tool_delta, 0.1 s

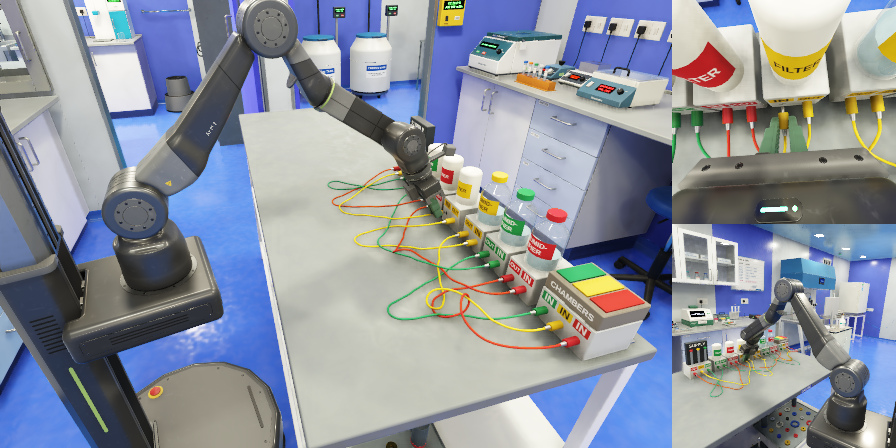R 248 504 866, 45 88 13, 26 1 -96, 13. Base. Camera 547, -1 53 85, 100 2 0

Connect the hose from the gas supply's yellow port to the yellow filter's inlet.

R502500505500500500487 B500500500
